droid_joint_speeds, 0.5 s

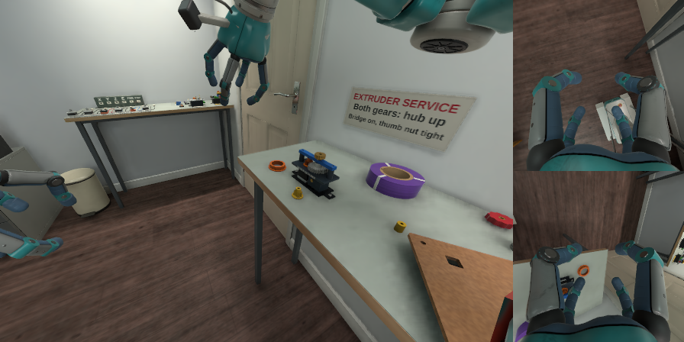R joints 65 57 -48 119 60 -89 113, 504 -209 1206, 53 6 -84, 62 -71 34, 65, tips 0 -39 123, 39 0 123, 0 39 123, -40 0 123. L joints 46 38 -53 123 -142 89 12, 440 114 1068, 48 -18 -86, 33 -87 37, 65, tips 0 39 123, 40 0 123, 0 -39 123, -39 0 124. Torso joints 620. Base. Head -32 30. Camera 154 -48 1239, 73 -46 -50, -53 -85 0

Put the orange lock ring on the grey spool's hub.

[0.00, 0.00, 0.00, 0.00, 0.00, 0.00, 0.00, 0.48, 0.000, 0.000, 0.000, 0.000, 0.000, 0.000, 0.000, 0.000, 0.000, 0.000, 0.000, 0.000, 0.00, 0.00, 0.00, 0.00, 0.00, 0.00, 0.00, 0.48, 0.000, 0.000, 0.000, 0.000, 0.000, 0.000, 0.000, 0.000, 0.000, 0.000, 0.000, 0.000, 0.000, 0.125, 0.000, 0.004, 0.00, 0.00]
